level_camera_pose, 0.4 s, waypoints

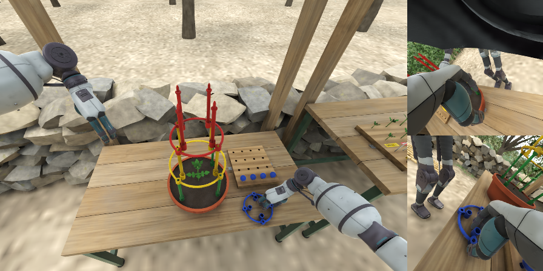R 350 886 344, -1 100 0, -99 -1 -10, 42, tips 21 25 153, 34 87 155, 9 88 154. L -368 426 429, 1 100 -2, -77 2 64, 56, tips 22 -19 153, 33 -96 154, 9 -96 154. Head 3 46. Camera 908, 0 72 70, 100 0 0
R588721336499600500401499490042t500500500i500500500m500500500 L408607357501600498423502564056t500500500i500500500m500500500 E500500

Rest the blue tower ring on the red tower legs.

R588721336499600500401499490024t502523495i499487497m500491497
